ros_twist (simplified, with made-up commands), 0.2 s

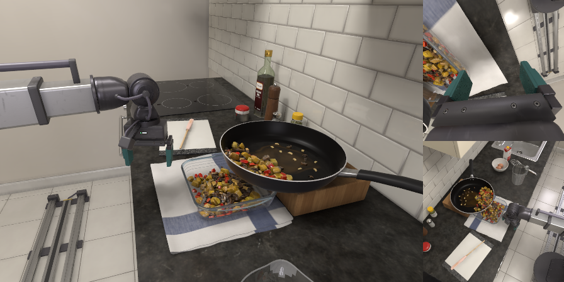R 594 54 98, -1 -3 -100, -95 31 0, 94. Camera 570 -540 458, 27 84 -47, 95 -30 1

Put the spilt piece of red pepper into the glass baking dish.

finished: true
